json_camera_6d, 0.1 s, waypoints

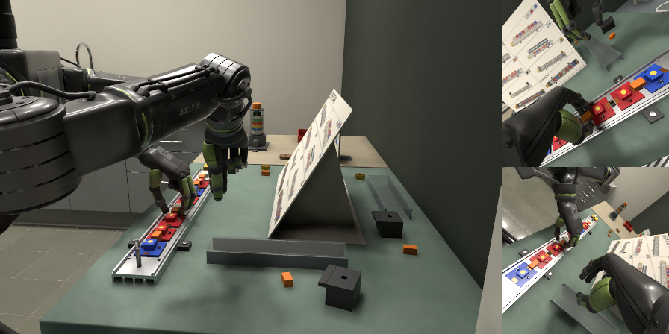R -59 40 725, 0 97 25, -4 -25 97, 26, tips 15 26 124, 23 67 125, 6 68 125, -10 40 66, -21 39 60. L -171 91 883, 2 97 26, -99 -2 12, 20, tips 16 -32 123, 23 -67 125, 6 -66 125, -11 -43 56, -22 -42 51. Base. Camera 368, 0 -96 -28
{"right": {"position": [-0.059, 0.040, 0.725], "rotation": [-0.999, 0.014, -0.040, -0.042, -0.254, 0.966], "gripper": 0.026, "thumb": [0.015, 0.026, 0.124], "index": [0.023, 0.067, 0.125], "middle": [0.006, 0.068, 0.125], "ring": [-0.010, 0.040, 0.066], "little": [-0.021, 0.039, 0.060]}, "left": {"position": [-0.171, 0.091, 0.883], "rotation": [-0.116, 0.261, -0.958, -0.993, -0.016, 0.116], "gripper": 0.020, "thumb": [0.016, -0.032, 0.123], "index": [0.023, -0.067, 0.125], "middle": [0.006, -0.066, 0.125], "ring": [-0.011, -0.043, 0.056], "little": [-0.022, -0.042, 0.051]}, "base": [0.000, 0.000, 0.000]}

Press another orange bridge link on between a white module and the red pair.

{"right": {"position": [-0.059, 0.040, 0.725], "rotation": [-0.999, 0.014, -0.040, -0.042, -0.254, 0.966], "gripper": 0.027, "thumb": [0.015, 0.026, 0.124], "index": [0.024, 0.068, 0.125], "middle": [0.006, 0.068, 0.126], "ring": [-0.010, 0.040, 0.066], "little": [-0.021, 0.039, 0.060]}, "left": {"position": [-0.170, 0.088, 0.882], "rotation": [-0.117, 0.262, -0.958, -0.993, -0.021, 0.115], "gripper": 0.018, "thumb": [0.016, -0.032, 0.123], "index": [0.023, -0.066, 0.125], "middle": [0.005, -0.063, 0.124], "ring": [-0.010, -0.042, 0.056], "little": [-0.021, -0.042, 0.051]}, "base": [0.001, 0.000, 0.000]}
